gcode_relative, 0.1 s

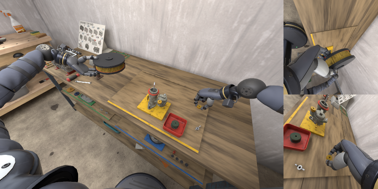R 537 -199 95, 0 0 -100, 62 78 0, 8, tips 15 29 124, 16 60 125, 6 45 62, -10 42 56, -22 41 51. L 565 366 256, 33 -93 16, -6 15 99, 42, tips 15 -19 124, 21 -76 125, 4 -76 125, -13 -75 122, -27 -72 109. Base. Camera 129 20 540, 67 17 -72, 24 -97 0

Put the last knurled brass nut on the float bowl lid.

T1 G91 G1 X1.0 Y12.6 Z13.5 A0.0 B0.0 C0.0 S0.0
T2 G91 G1 X0.0 Y0.0 Z0.0 A0.0 B0.0 C0.0 S27.1
